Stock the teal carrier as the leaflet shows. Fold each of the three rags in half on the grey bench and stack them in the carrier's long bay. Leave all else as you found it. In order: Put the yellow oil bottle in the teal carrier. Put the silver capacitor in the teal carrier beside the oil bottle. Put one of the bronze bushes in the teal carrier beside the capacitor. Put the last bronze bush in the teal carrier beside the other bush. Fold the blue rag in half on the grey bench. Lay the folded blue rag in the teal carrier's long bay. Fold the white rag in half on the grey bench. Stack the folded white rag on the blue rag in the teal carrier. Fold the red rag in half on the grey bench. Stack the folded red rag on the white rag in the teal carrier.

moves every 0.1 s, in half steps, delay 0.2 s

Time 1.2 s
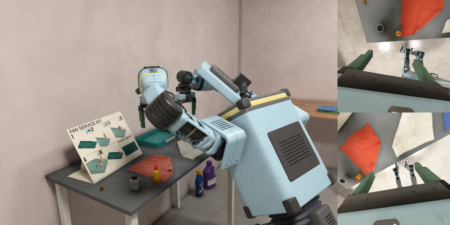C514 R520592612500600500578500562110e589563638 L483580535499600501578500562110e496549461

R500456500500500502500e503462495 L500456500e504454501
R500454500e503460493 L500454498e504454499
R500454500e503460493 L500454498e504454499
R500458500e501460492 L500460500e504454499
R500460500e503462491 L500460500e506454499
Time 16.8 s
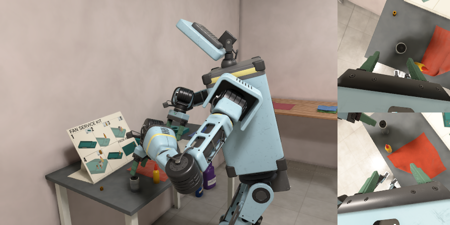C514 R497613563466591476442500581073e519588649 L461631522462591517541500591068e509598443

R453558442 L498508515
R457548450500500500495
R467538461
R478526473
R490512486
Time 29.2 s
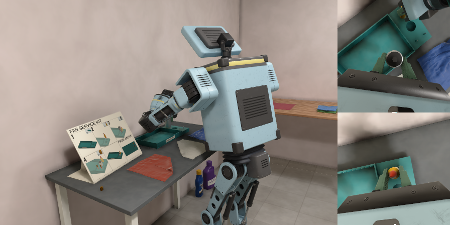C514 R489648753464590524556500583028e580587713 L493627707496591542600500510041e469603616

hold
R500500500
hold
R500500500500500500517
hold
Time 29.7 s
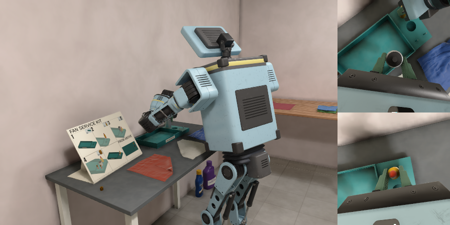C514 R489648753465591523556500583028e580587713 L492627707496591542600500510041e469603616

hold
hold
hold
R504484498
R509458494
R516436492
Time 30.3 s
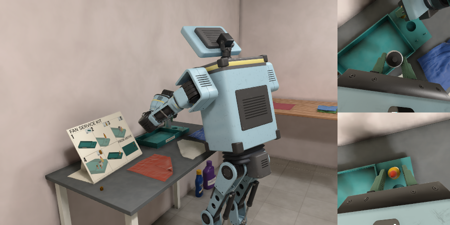C514 R489647752465591523556500583045e581587714 L492627707496591542600500510041e469603616

R522426486
R544438480498500496500
R574462471494498491497e570498542
R596484465491496489500 L506502516
R605496462492494487500 L514502539
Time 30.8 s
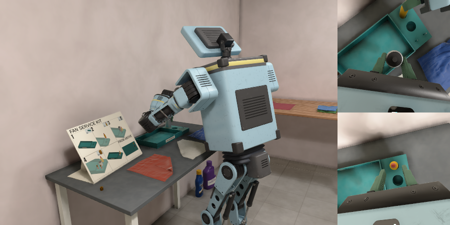C514 R497631749466591523556500583045e594585724 L492627707496591542600500510041e469603616

R607504460492494487500 L523506565
R607504460490494486497 L529508584500500503500
R603504462490496486500 L532508594
R597502466492496487500e573500515 L534510597
R580502471493496490500e561496511 L531514591
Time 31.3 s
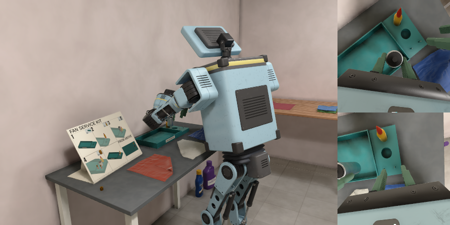C514 R525630738475596515551500586039e617589731 L497629722496591542600500510041e478600632

R558502477494498491500 L526522577502500501500
R532502486496498495500 L518528554
R512502494 L509534526
L501526508
hold
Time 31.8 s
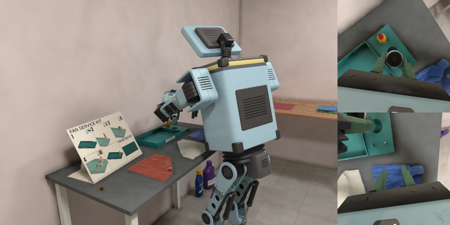C514 R541630733482598511549500587039e627588732 L504635742495591542600501510041e491596645

hold
hold
R500500500
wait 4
R502500501
hold
hold
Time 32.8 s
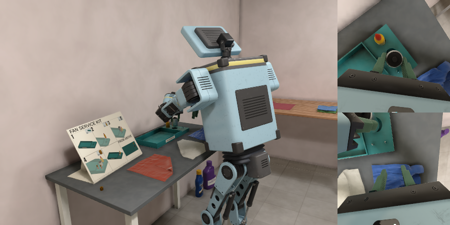C514 R541630733482598510549500587039e627588732 L504637743495591542600501510041e491597645

hold
L499500502506500502500
L499500502512500501500
L500502500516500499500
L500498500517500500500
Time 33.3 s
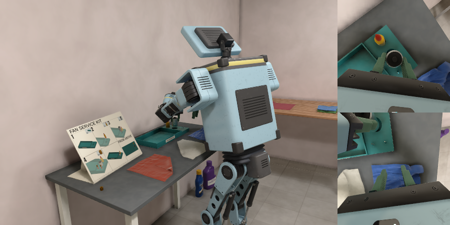C514 R541630733482598510549500587039e627588732 L504637743495589546600501510041e490599643

L500500500514500500500
L502498501512500501500
hold
hold
hold
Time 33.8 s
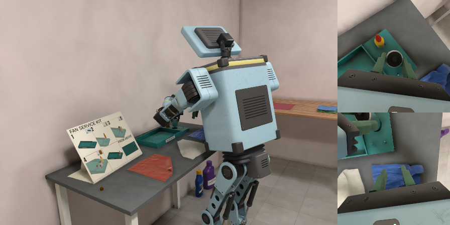C514 R541630733482598510549500587039e627588732 L504637743494583556600500510041e488603639

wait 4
L500500500509500501500
L500500503518500503500
R500500500 L499500502523500502500
L499498502526500501500
L500498500522500501500
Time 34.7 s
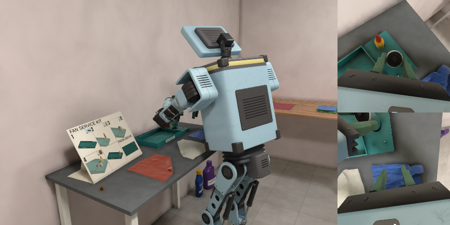C514 R541630733482598510549500587039e627588732 L504637743494578562600500510041e487606635

L502498501514500500500
L502498501507500500500
hold
hold
hold
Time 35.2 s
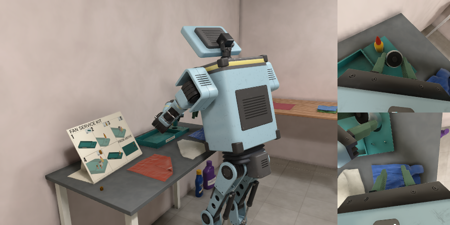C514 R541630733482598510549500587039e627588732 L504637743493568573600499510041e486610630

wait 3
L499500502493500500500
L496502502481500499500
L497502505472500498500
L497502505467500499500
L498500503467500499500e514452549
L497500500470500498500
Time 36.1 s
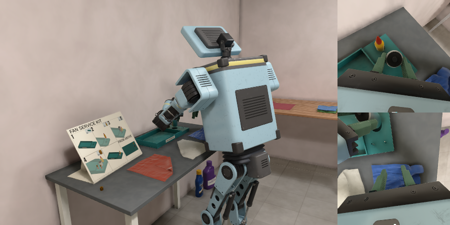C514 R541630733482598510549500587039e627588732 L503637744494579561600500510041e488603638

L497500500477500498500
L498500499484500498500
L498498499491500499500
hold
hold
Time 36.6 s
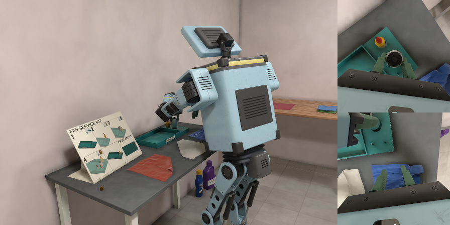C514 R541630733482598510549500587039e627588732 L503637744495590542600501510041e492596646

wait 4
L502502501500500500495
L502506501
L500510503
L500510503
L500508503
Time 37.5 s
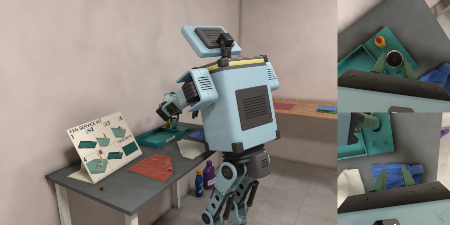C514 R541630733482598510549500587039e627588732 L503638745496591542600500510040e492596646

L500508503
L499510502
L500510500
L500510500
L500510500
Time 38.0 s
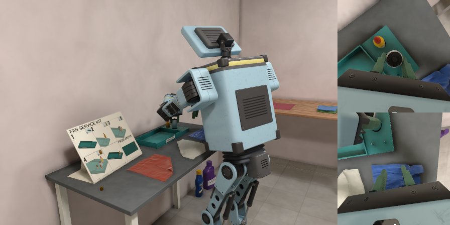C514 R541630733482598510549500587039e627588732 L503641745496591542600500510040e493596646

L500512500
L500512500
L501510498
L501510498
L500510500
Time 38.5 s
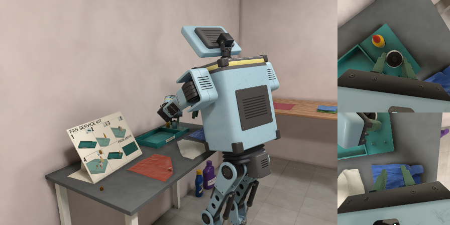C514 R541630733482598510549500587039e627588732 L503644745496591542600500510040e494597646

L500510500
L502510501
L500512500
L500510500
L500512500
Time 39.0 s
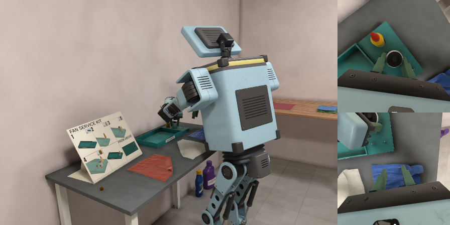C514 R541630733482598510549500587039e627588732 L503647745496591542600500510040e495598646

L500516500
L499500502500500500500
hold
hold
hold
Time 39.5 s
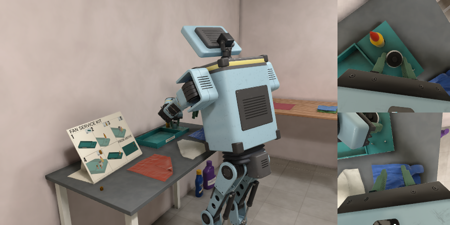C514 R541631733482598510549500587039e627589732 L503647745496590543600500510040e495599646

hold
L502500501500500500518
hold
hold
hold
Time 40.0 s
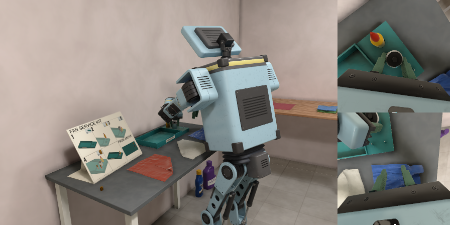C514 R541630733482598510549500587039e627588732 L503647745496590542600500510049e495598646

L500498497
L499480492
L500456483
L493444465498496499500
R498500499 L482448446497492498497
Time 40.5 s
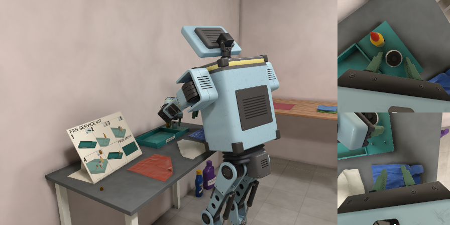C514 R541630733482598510549500587039e627588732 L503644744496590543600500510058e492598645

R481506496 L467466425493486495500
R457512492 L456486410492480494500
R432518489 L450498404490478493500
R417522486 L449500403490478493497e450516433
R417522486 L450498404489478495500e452510429
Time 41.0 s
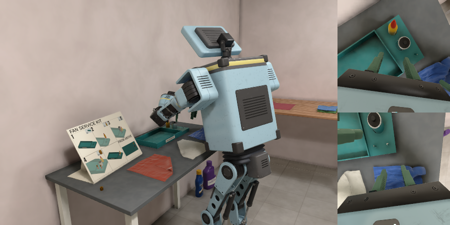C514 R535632732482598510549500587039e619590731 L496634726494592538598498522055e479603631

R424518486 L452498402489478495500
R444514490 L453498403490478493500
R461512492 L452500402490478493497
R480506498 L452498402489478495500
L450498404491478496500
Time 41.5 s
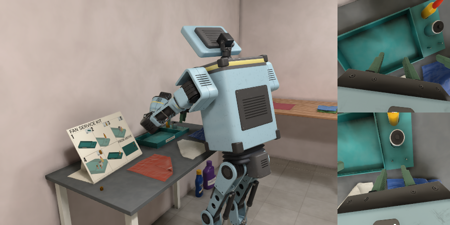C514 R515637728482598510549500587039e602590725 L482633697492596528590495543049e468606611

L450498404492478494500
L452498402490478493496
L452498402490480493500e473482417
L453498403489480495500e477476415
L453496403489478495500e481474416
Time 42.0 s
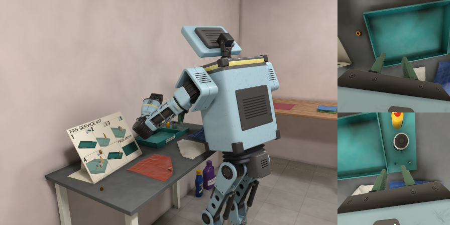C514 R514637728482598510549500587039e601591725 L469633670493598518580494560045e461604589

R500498500 L454494406492478494497e485468414
L453500403490478493500
L452496405492478494500
L453496403492480494500
L453496403490480493497
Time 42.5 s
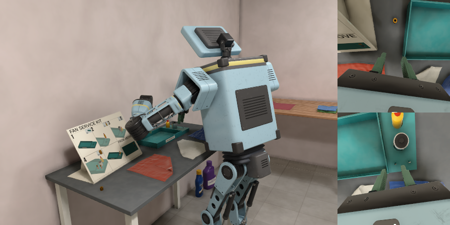C514 R514637728482598510549500587039e601591725 L457632647495599510567496574042e457595564

L457496408489480495500
L460498418491482496500
L469498436495486497500
L478498458497490498500
L489498478
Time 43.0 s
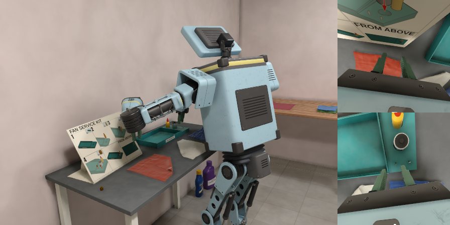C514 R514637728482598510549500587039e601591725 L445631622500600501552499586039e457575545

hold
hold
hold
hold
B499503507
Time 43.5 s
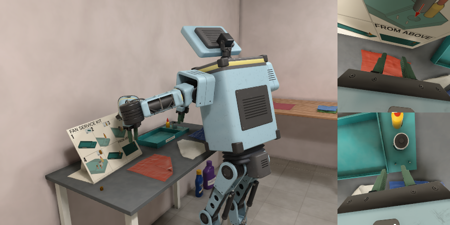C514 R514637728482598510549500587039e601591725 L444630619500600500550500587039e457571543

B498510521
B497517537
B496524550
B495529560
B494532567
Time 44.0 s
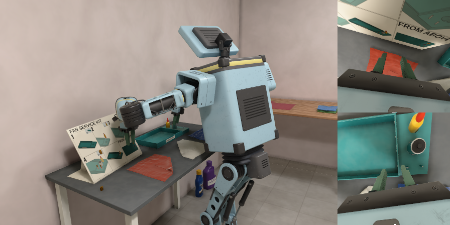C514 R495637712481598508538500593039e585591721 L439630596500600500539500592039e460571526

B494532570
B494531569
B494529562
B495525553
B497519541
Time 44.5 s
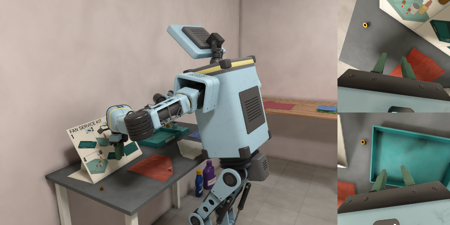C514 R462637674480598503514500599039e547591705 L436631547500600501515499599039e475571484

B498512526
B499505511
hold
hold
hold
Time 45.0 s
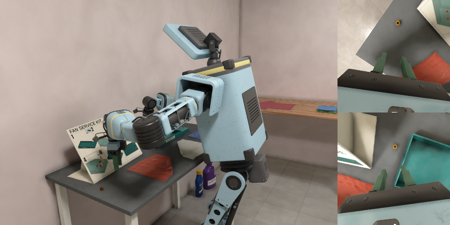C514 R455637662479598502507500600039e535591697 L438630534500600500508500600039e482571471

hold
hold
hold
R500500500
hold
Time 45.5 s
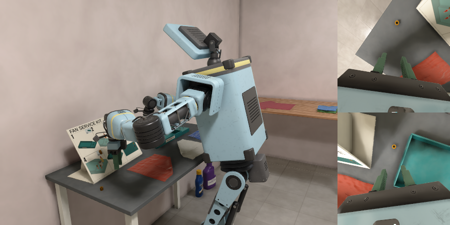C514 R455637663479598501507500600039e535591697 L438630534500600500508500600039e482571471

hold
R481512504 L485514497
R461526508 L468530495
R446538510 L449548495
R441538510 L438556492
R452532509 L439554491
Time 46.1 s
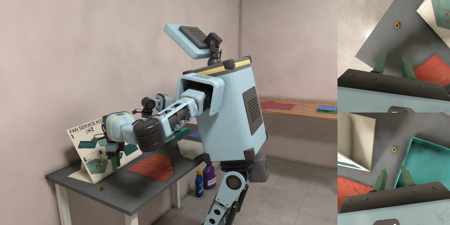C514 R450641664480598501507500600039e531591692 L433635533500600500508500600039e481579474

R467520507 L448546493
R482508505 L462534494
L475524496498500501500
L486512499
hold
